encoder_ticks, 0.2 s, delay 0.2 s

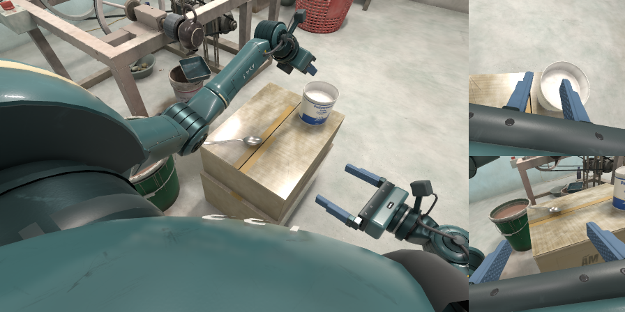R joints 20 25 -41 92 -77 45 -75, 440 26 502, 16 97 -21, 99 -16 0, 110. L joints 46 18 -12 64 -143 60 -14, 718 263 565, 72 -25 -65, -29 -96 5, 40. Torso joints 42. Camera 88 46 961, 47 37 -80, 62 -79 0
2280,2336,1579,3096,1174,2560,1191,110,2571,2255,1906,2781,417,2730,1888,40,42

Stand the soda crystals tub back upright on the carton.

2280,2337,1579,3096,1174,2560,1192,110,2563,2286,1933,2908,418,2842,1933,40,42
